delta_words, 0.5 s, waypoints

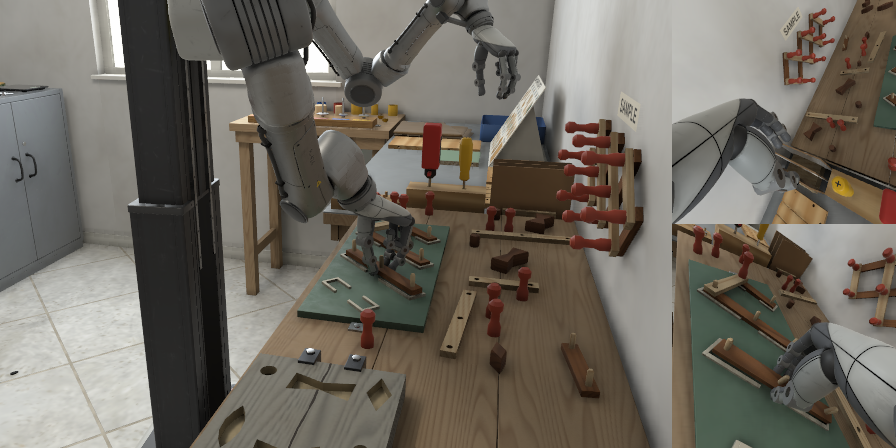R 83 412 980, 1 100 3, 86 -3 51, 17, tips 15 31 135, 26 64 136, 7 64 135, -11 47 60. L 360 167 1427, 0 100 0, -59 0 80, 45, tips 14 -20 134, 26 -82 135, 7 -81 136, -11 -44 71. Camera 1275, 0 33 95, 100 0 0

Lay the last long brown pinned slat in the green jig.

R left 2 down 4 tipaway 0 close 15t499515496i499492497m500493497r500500500 L right 0 tipaway 0 open 1t500501500i500500500r500500500
